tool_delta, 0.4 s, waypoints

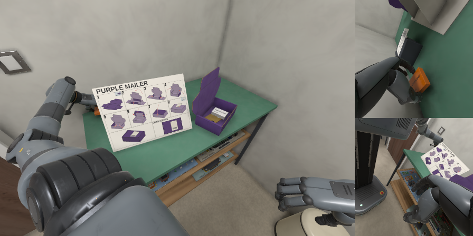R 313 394 85, 0 100 -2, -89 1 46, 63, tips 16 7 124, 27 86 125, 6 87 125, -16 87 121. L -486 500 636, -18 90 40, -90 1 -43, 32, tips 16 -14 123, 27 -81 125, 6 -44 65, -13 -41 57. Base. Head 45 42. Camera 542, 0 67 74, 100 0 0

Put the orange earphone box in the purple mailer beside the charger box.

R501499500500500500501t500500500i500500500m500500500r500500500 L485485444500500500485t501490499i499511499m500499498r500499499
